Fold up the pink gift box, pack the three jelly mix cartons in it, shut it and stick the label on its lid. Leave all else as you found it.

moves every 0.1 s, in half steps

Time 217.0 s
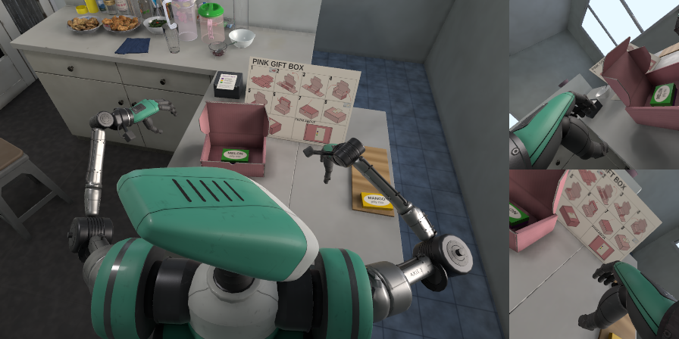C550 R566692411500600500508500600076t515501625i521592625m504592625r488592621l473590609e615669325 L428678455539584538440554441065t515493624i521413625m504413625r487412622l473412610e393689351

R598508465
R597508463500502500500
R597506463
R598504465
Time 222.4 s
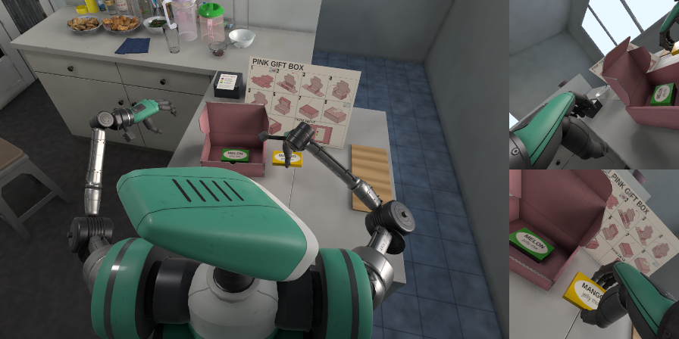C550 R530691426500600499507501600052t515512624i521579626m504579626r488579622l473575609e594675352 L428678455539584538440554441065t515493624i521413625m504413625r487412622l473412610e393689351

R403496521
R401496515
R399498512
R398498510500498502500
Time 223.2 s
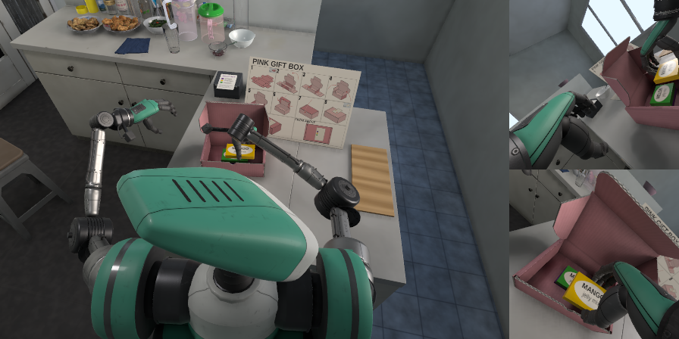C550 R490693436501600499506500600052t514512624i521579625m504579625r488579621l473575609e561671368 L428678455539584538440554441065t515493624i521413625m504413625r487412622l473412610e393689351

R457524573
R480516550
R495504518
hold
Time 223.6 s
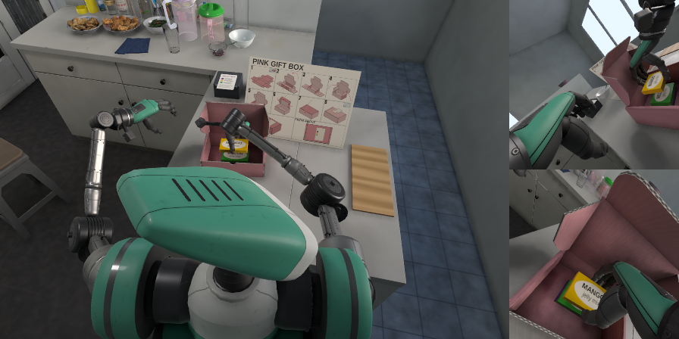C550 R486695445500600500506500600052t514512624i521579625m504579625r488580621l473575609e551669370 L428678455539584538440554441065t515493624i521413625m504413625r487412622l473412610e393689351

hold
hold
hold
R500528504
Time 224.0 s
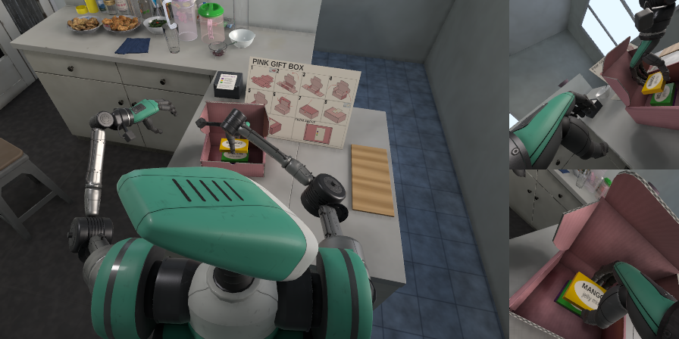C550 R486696445500600500506500600052t514512624i521579625m504579625r488580621l473575609e551669370 L428678455539584538440554441065t515493624i521413625m504413625r487412622l473412610e393689351

R500556506t501523497m500493499
R500556504
R502536502t501518498i500491499m500495499r500498500
R500516500t500506500i500497500m500498500r500499500
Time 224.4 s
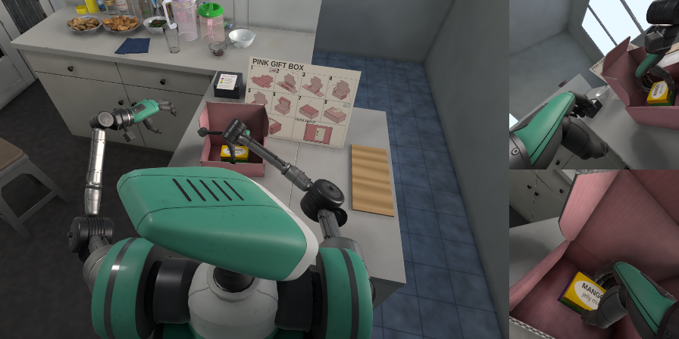C550 R486706446500600500506500600053t515511624i521579625m504580625r488580621l473575609e552674369 L428678455539584538440554441065t515493624i521413625m504413625r487412622l473412610e393689351

Rt500499500i500501500m500501500r500501500l500501500
R500500498t500499500i500501500r500501500l500502500
Rt500499500i500502500m500502500r500502500l500503500
Rt500498500i500502500m500502500r500503500l500503500
Rt500495500i500506500m500506500r500506500l500507500
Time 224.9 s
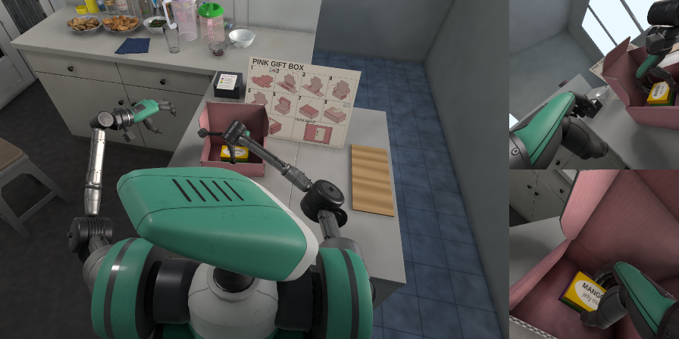C550 R486707446500600500506500600058t515509625i521582625m504582626r488582621l473578609e552674369 L428678455539584538440554441065t515493624i521413625m504413625r487412622l473412610e393689351

Rt500492500i500510500m500510500r500510500l500513499
Rt500494500i500508500
hold
hold
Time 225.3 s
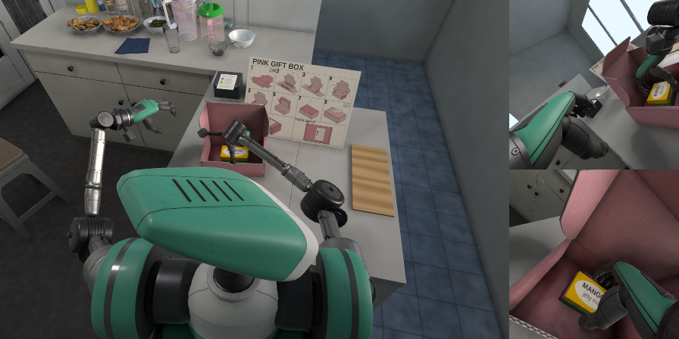C550 R486707446500600500506500600075t515502625i521591626m504592626r488592621l473591608e552674369 L428678455539584538440554441065t515493624i521413625m504413625r487412622l473412610e393689351

hold
hold
Rt500501500
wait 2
R500494500
R500470496
R501442490e504472506
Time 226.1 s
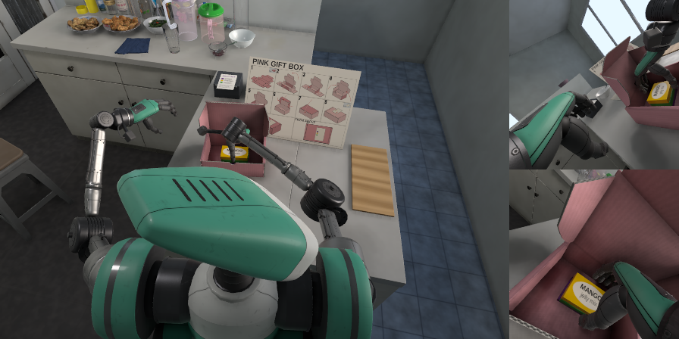C550 R486702445500600500506500600074t515502625i521591626m504592626r488592621l473591608e552673369 L428678455539584538440554441065t515493624i521413625m504413625r487412622l473412610e393689351

R506430471500498500500e518470505
R515430453502496500500
R533450437504490500500
R553470430506486500500t500502500i500498500m500497500r500497500l500498501
